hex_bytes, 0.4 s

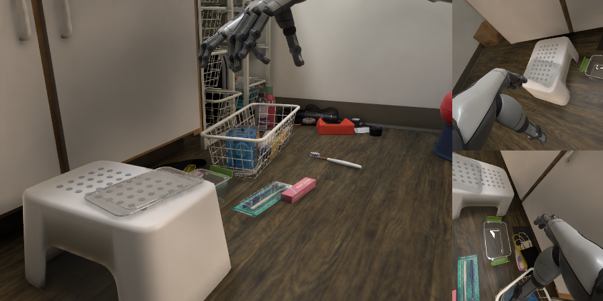R 20 109 978, 0 100 0, -97 0 -24, 96, tips 15 -34 109, 21 126 110, 4 127 111, -13 126 108, -29 120 89. L 68 68 678, 0 100 0, 96 0 27, 96, tips 15 12 123, 21 -106 124, 4 -106 125, -13 -107 122, -28 -104 102. Camera 463, -1 32 95, 100 3 0

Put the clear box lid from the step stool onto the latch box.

B20A887D77FC808AD90007FB8218117FF7E98198007DB8188007F380880080080058D84E7D6800800800000800800800800800800800800800800800800800800800
